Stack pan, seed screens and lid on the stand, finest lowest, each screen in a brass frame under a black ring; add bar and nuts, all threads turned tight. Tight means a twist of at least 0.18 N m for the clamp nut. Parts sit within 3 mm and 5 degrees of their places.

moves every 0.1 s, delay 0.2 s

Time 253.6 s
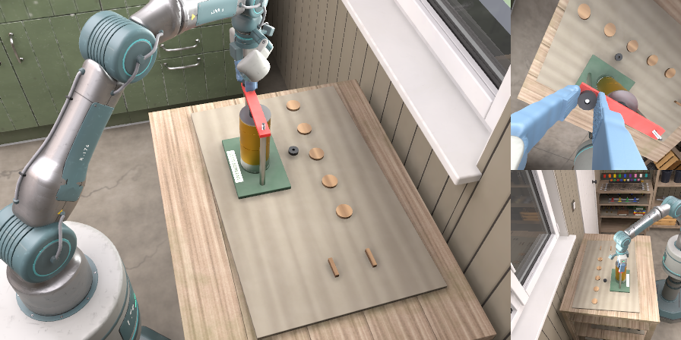C550 R498736517502600494543494410027e439649447

R493499497500552500500
R492499498500558501500
R492499499500559501500
R493499501500560501500
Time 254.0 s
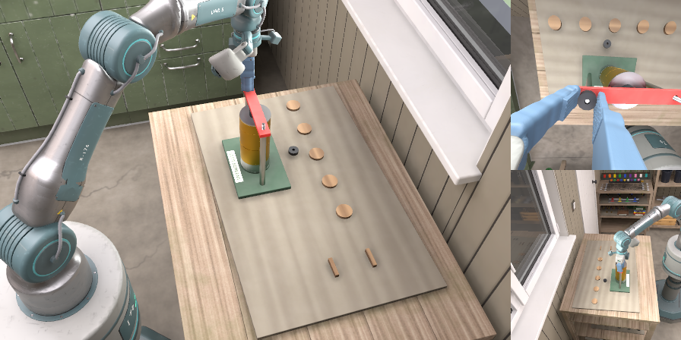C550 R496736517498600494478494403027e440649447

R494499502500560500500
R495499503501560500500
R496499504501559501500
R497499504501559501500
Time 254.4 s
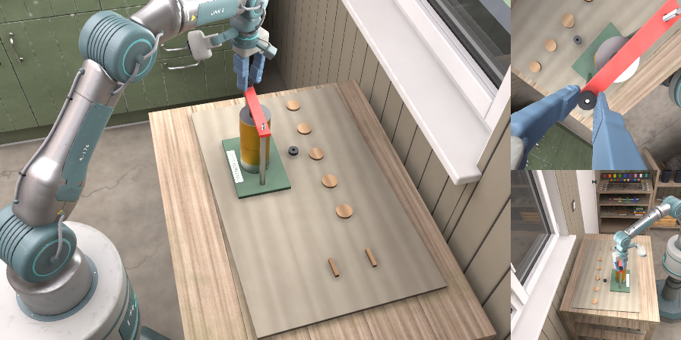C550 R494736519495600497412494453027e439649447

R499499504500560501500
R500499504500560501500
R502499504501560501500
R503499503501560500500
